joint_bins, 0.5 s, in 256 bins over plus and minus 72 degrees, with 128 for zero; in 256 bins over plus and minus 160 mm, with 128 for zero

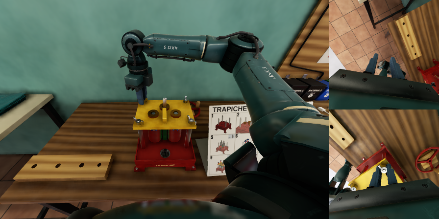R joints 106 39 -97 92 -78 93 -164, 492 -181 262, 0 0 -100, 59 -80 0, 16. L joints 127 80 -90 128 -77 109 -112, 334 342 356, 25 8 -96, 34 -94 1, 34. Torso joints 327. Base. Head -32 40. Camera 102 -45 546, 66 -40 -64, -53 -85 0

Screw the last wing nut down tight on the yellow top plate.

133 127 121 128 132 124 219 16 128 128 128 128 128 128 128 79 127 128 128 128 128 128
